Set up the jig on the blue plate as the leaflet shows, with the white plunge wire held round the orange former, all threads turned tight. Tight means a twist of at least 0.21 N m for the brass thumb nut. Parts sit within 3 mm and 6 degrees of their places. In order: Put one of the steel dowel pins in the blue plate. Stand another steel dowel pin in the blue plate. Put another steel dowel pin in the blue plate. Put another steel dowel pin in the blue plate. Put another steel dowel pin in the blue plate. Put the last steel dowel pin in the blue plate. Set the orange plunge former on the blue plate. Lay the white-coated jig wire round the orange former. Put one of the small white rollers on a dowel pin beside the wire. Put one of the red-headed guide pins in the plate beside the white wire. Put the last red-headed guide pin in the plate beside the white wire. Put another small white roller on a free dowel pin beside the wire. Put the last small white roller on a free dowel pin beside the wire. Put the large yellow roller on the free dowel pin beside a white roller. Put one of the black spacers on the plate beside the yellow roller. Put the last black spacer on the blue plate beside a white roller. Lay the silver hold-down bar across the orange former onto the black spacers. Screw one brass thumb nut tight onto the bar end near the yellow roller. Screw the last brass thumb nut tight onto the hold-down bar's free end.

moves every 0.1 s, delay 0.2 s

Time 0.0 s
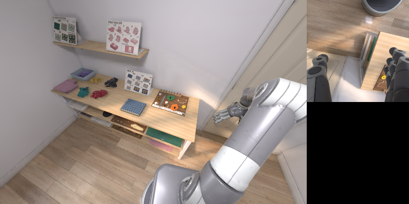C546 R649671363500600500402500521152t500408676i530590678m500590678r470590678e591549301

hold
Ri500503499r500503499
Ri500513494r500513494
Ri500520490r500520490
Ri500527483r500527483
Ri500521485r500521485
Ri500514489r500514489
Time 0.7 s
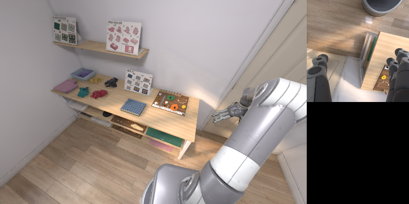C546 R649671363500600500402500521152t500407676i530615665m500590678r470615665e591549301

Ri500507494r500507494
hold
Rt500501500m500499500
Rt500509500m500491500
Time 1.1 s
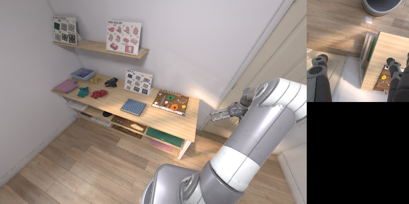C546 R649671363500600500402500521152t500407676i530624657m500590678r470624657e591549301

Rt500512500m500488500
Rt500511499m500489499
Rt500509499m500490499
Rt500507500m500489500
Rt500507500m500488500
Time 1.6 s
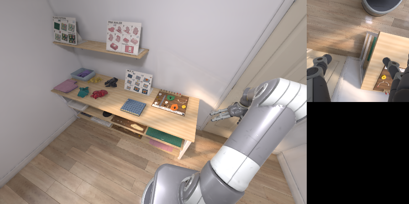C546 R649671363500600500402500521133t500420676i530625657m500576678r470625657e591549301

Rt500507500m500488500
Rt500507500m500488500
Rt500508500m500488500
Rt500508499m500488500
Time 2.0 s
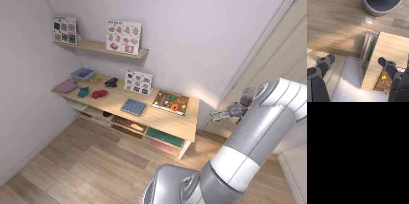C546 R649671363500600500402500521108t500429676i530625657m500560678r470625657e591549301

Rt500509500m500488500
Rt500509500m500488500
Rt500510500m500488500
Rt500510500m500488500
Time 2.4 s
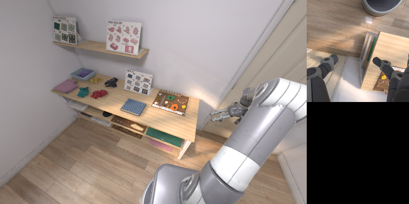C546 R649671363500600500402500521087t500437676i530625657m500547678r470625657e591549301

Rt500510500m500488500
Rt500510500m500488500
Rt500511500m500488500
Rt500512500m500488500
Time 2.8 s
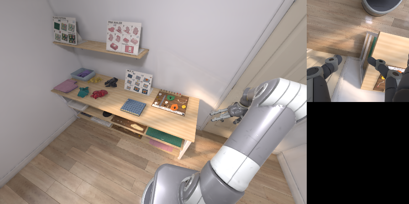C546 R649671363500600500402500521061t500448676i530625657m500533678r470625657e591549301

Rt500512500m500495500
Rt500512500m500495500
Rt500513500
Rt500513500
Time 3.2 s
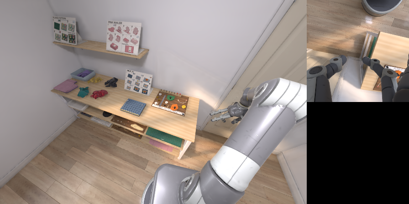C546 R649671363500600500402500521037t500461676i530625657m500522678r470625657e591549301

Rt500512500
Rt500502499i500499501m500495499r500499501
Rt500504500i500501500m500500499r500501500
Rt500504499i500499501m500497499r500499501
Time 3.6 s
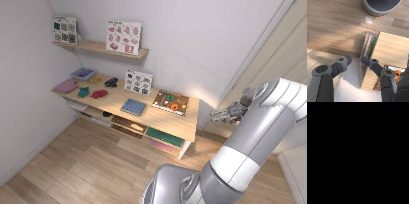C546 R649671363500600500402500521021t500475676i530625657m500519678r470625657e591549301

Rt500504500i500499500m500502501r500499500
Ri500500499m500502501r500500499
Ri500504496r500504496
Ri500505496r500505496
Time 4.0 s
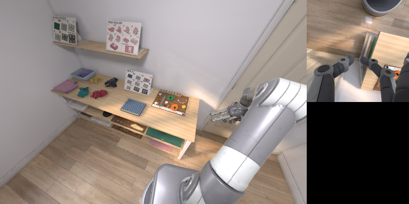C546 R649671363500600500402500521016t500478676i530621660m500517678r470621660e591549301

hold
B500500503
Ri500501499r500501499 B500500511
B500500523
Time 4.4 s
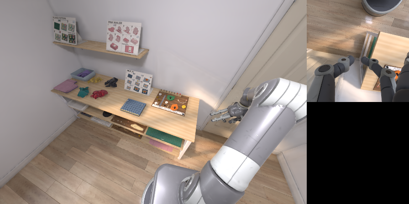C546 R649671363500600500402500521017t500479676i530624657m500519678r470624657e591549301

R498500501 B500500535
B500500545
B500500553
B500500561
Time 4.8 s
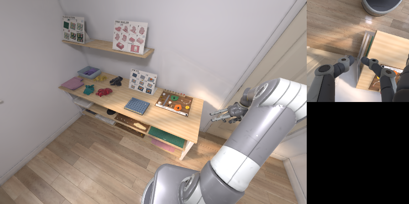C546 R648671363500600500402500521017t500479676i530625657m500519678r470625657e590549302

R499499501 B500500568
B500500572
B500500575
B500500577
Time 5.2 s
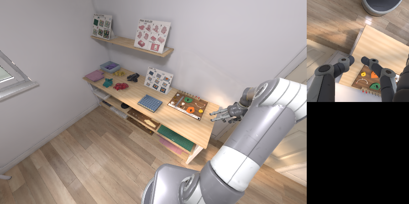C546 R648671363500600500402500521017t500479676i530625657m500519678r470625657e591549301

B500500577
B500500574
B500500570
B500500565
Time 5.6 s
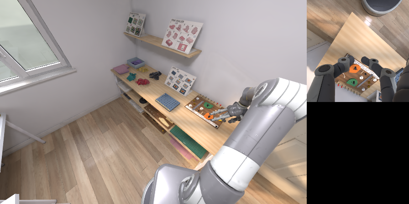C546 R648670363500600500402500521017t500479676i530625657m500519678r470625657e591549301

B500500558
R501500499 B500500550
B500500541
B500500531
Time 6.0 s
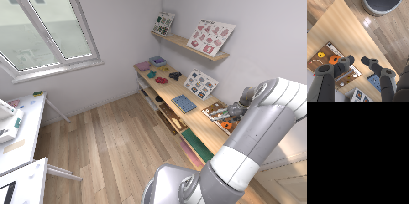C546 R648670363500600500402500521017t500479676i530625657m500519678r470625657e591549301

B500500519
R501500499 B500500508
B504500501
R501500499 B513500499
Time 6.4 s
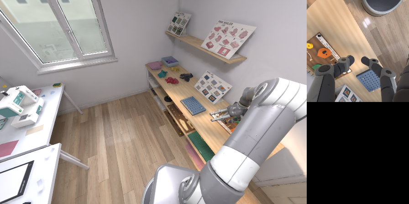C546 R648671363500600500402500521017t500479676i530625657m500519678r470625657e591549301

B523500499
B532500500
B540500500
B547500500
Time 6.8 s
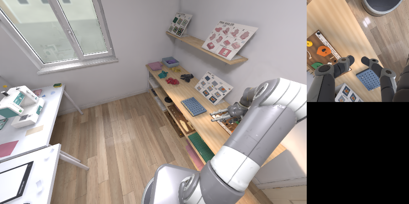C546 R649671363500600500402500521017t500479676i530625657m500519678r470625657e591549301

B553500500
B559500501
B563500501
B566500500
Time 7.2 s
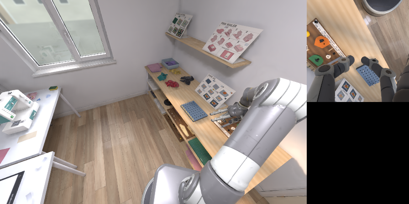C546 R649670363500600500402500521017t500479676i530625657m500519678r470625657e592549305

B568500500
B568500500
B566500500
B563500500
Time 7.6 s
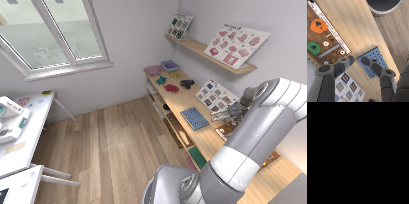C546 R649671363500600500402500521017t500479676i530625657m500519678r470625657e591549301

B559500501
B553500501
B547500500
B539500500
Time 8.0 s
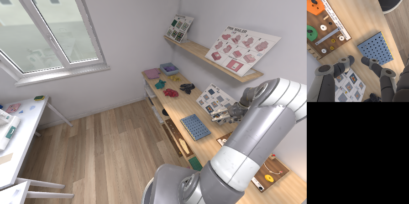C546 R649671363500600500402500521017t500479676i530625657m500519678r470625657e592550304

B531500500
B522500500
B513500500
B504500499
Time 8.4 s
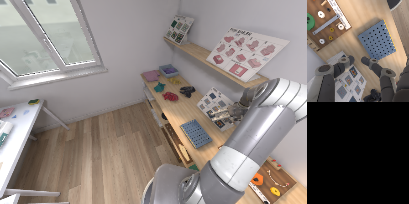C546 R649671363500600500402500521017t500479676i530625657m500519678r470625657e591550302

B500500493
B499500483
B499500472
R502501500 B500500463
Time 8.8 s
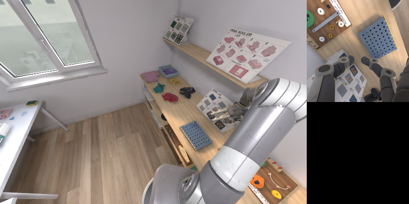C546 R649670363500600500402500521017t500479676i530625657m500519678r470625657e592549301

B500500454
R501500499 B500500447
R500500499 B500500440
B500500434
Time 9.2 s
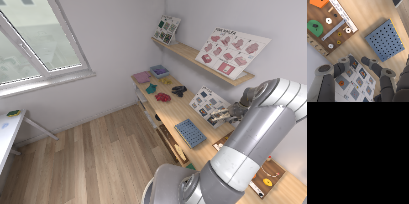C546 R649671363500600500402500521017t500479676i530625657m500519678r470625657e592550301

B500500429
B500500425
R501499499 B500500423
B500500421
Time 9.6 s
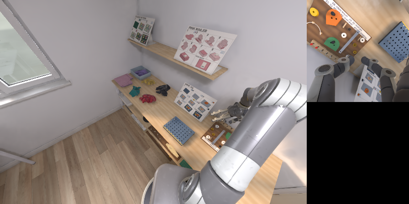C546 R649671362500600500402500521017t500479676i530625657m500519678r470625657e592550301

B500500421
B500500423
B500500426
R499500500 B500500429
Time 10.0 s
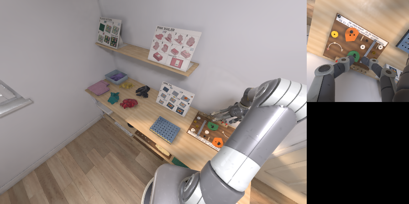C546 R649670362500600500402500521017t500479676i530625657m500519678r470625657e593550299

B500500434
B500500440
R499500501 B500500447
B500500455
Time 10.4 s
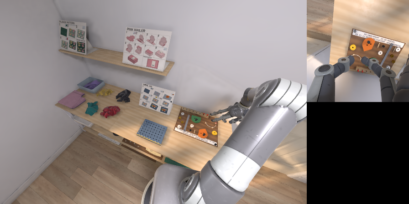C546 R649671362500600500402500521017t500479676i530625657m500519678r470625657e593549300

B500500465
B500500474
R499500501 B500500483
R498500501
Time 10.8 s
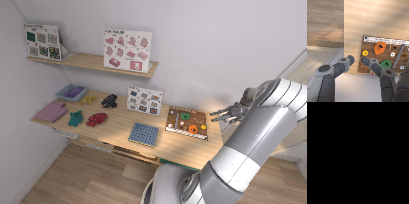C546 R649671363500600500402500521017t500479676i530625657m500519678r470625657e592550301

hold
hold
hold
hold
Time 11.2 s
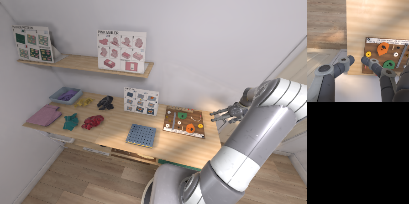C546 R649671363500600500402500521017t500479676i530625657m500519678r470625657e591549301

R500500500
R498500500
R495500501500502501500
R491501503500504502500e502500498
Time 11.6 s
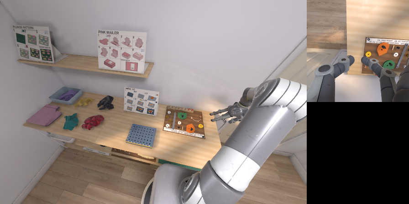C546 R648671363500600500402500521017t500479676i530625657m500519678r470625657e591549301

R486502504500505503500e504500496
R481502505500507503500e503499495
R477500506499509504500e503498495
R472499506499510505500e504498494
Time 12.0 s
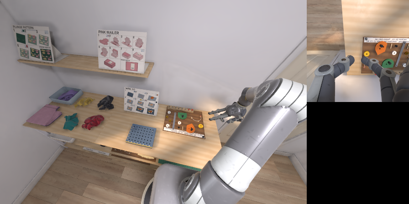C546 R643671364497600500404497528017t500479676i530625657m500519678r470625657e592549300

R468499507499511505500e505498493
R466497508498512505500e505499492
R464495508498513506500e505498492
R463493508498514506500e505498491
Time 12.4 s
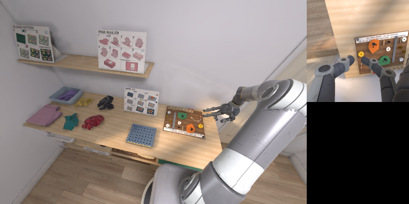C546 R630671367490599500410491543017t500479676i530625657m500519678r470625657e594548297

R463490507498514505500e505497490
R462488506497513504500e505497489
R463486505497513504500e505497490
R464485504497514504500e504498490
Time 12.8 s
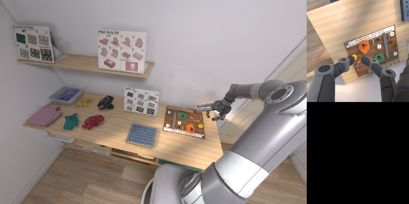C546 R614667371483598499422487562017t500479676i530625657m500519678r470625657e595547293

R467484504497513503500e504498490
R469483502497512502500e504498490
R472483502497511501500e503497491
R475485501497510501500e502498492
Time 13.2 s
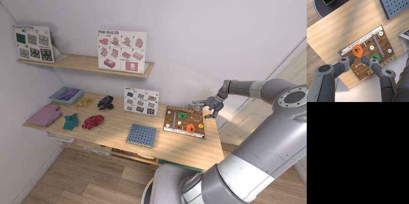C546 R598660372479598499437487577017t500479676i530625657m500519678r470625657e597545288

R478486500498509501500e502498492
R482487500499508501500e502498492
R486489499499506500500e502498494
R489492499499505500500e502499496
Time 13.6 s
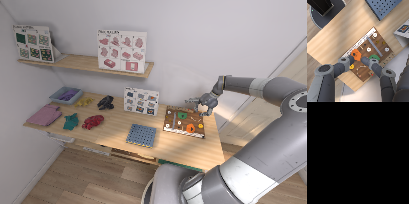C546 R587653373478597499451490586017t500479676i530625657m500519678r470625657e597544284

R492495500499504501500e501500498
R496497500e501501499
hold
R500500500
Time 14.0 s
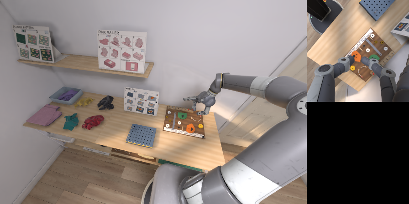C546 R583650372477597499456491589017t500479676i530625657m500519678r470625657e597543283

hold
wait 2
R500503500
R500507500e500507500
R500512500e499512499
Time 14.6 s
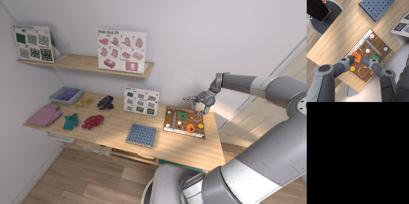C546 R583651373477597499456491589017t500479676i530625657m500519678r470625657e598544283

R500515500e499516499
R500518500e500519500
R500523500e501521501
R500525500e502522501
